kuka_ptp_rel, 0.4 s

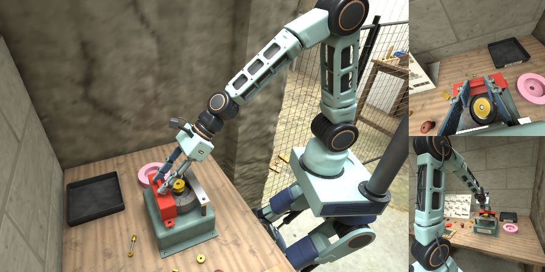R joints -6 10 4 124 66 9 104, 576 132 1004, 63 26 -73, 37 -93 0, 39. Torso joints 306. Base. Camera 474 648 1527, -3 -82 -58, -100 4 0

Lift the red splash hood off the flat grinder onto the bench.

PTP_REL {A1 -14.60, A2 -0.19, A3 -13.74, A4 -9.84, A5 -28.80, A6 7.50, A7 32.06}
GRIP(26.7)
